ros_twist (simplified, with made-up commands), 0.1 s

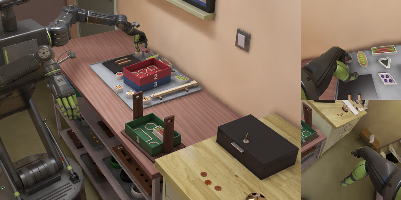R 558 -29 274, 0 0 -100, 100 0 0, 96, tips 15 -12 123, 21 106 124, 4 106 125, -13 107 122, -28 104 102. L 5 784 93, 26 5 -96, 18 -98 -1, 32, tips 15 -14 124, 15 -79 125, 6 -44 74, -10 -40 66, -21 -39 60. Base. Camera 1714 -603 1108, -64 55 -54, 65 76 0

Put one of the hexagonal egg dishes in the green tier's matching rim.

right_twist: {linear: {x: 0.000, y: 0.000, z: 0.000}, angular: {x: 0.00, y: 0.00, z: 0.00}}
right_gripper: {position: 0.096}
right_thumb: {thumb_x: 0.000, thumb_y: 0.000, thumb_z: 0.000}
right_index: {index_x: 0.000, index_y: 0.000, index_z: 0.000}
right_middle: {middle_x: 0.000, middle_y: 0.000, middle_z: 0.000}
right_ring: {ring_x: 0.000, ring_y: 0.000, ring_z: 0.000}
right_little: {little_x: 0.000, little_y: 0.000, little_z: 0.000}
left_twist: {linear: {x: -0.164, y: 0.050, z: -0.048}, angular: {x: 0.04, y: -0.01, z: 0.41}}
left_gripper: {position: 0.032}
left_thumb: {thumb_x: 0.000, thumb_y: 0.000, thumb_z: 0.000}
left_index: {index_x: 0.000, index_y: 0.000, index_z: 0.000}
left_middle: {middle_x: 0.000, middle_y: 0.000, middle_z: 0.000}
left_ring: {ring_x: 0.000, ring_y: 0.000, ring_z: 0.000}
left_little: {little_x: 0.000, little_y: 0.000, little_z: 0.000}
cmd_vel: {linear: {x: 0.000, y: 0.000}, angular: {z: 0.00}}
